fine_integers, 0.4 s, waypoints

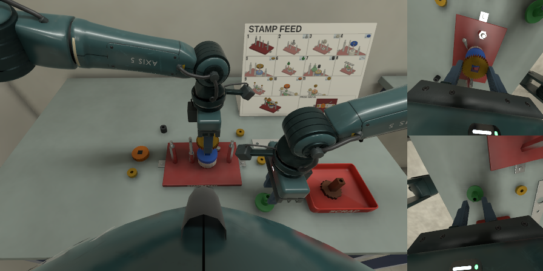R 300 -156 78, -1 0 -100, 100 2 -1, 30. L 424 -10 119, 0 0 -100, -100 -1 0, 55. Base. Head 0 50. Camera 107 0 511, 64 0 -77, 0 -100 0
29961,-15641,7787,-21976,-22323,52,2995,42440,-1023,11899,-22360,22059,23,5464,0,0,0,0,8710

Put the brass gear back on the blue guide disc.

29864,-15636,6080,-21977,-22324,49,2995,42451,-923,10975,-22362,22055,18,4514,1,-1,0,-7,8704
